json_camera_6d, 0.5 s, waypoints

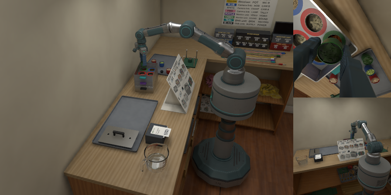R -33 -298 2061, 5 82 58, -30 -54 79, 46. Base. Camera 1116, -3 -82 -58
{"arm": {"position": [-0.033, -0.298, 2.061], "rotation": [-0.954, 0.207, -0.216, -0.295, -0.541, 0.787], "gripper": 0.046}, "base": [0.000, 0.000, 0.000]}

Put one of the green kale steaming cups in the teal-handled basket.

{"arm": {"position": [-0.031, -0.268, 2.081], "rotation": [-0.955, 0.201, -0.220, -0.295, -0.540, 0.788], "gripper": 0.040}, "base": [0.000, 0.000, 0.000]}
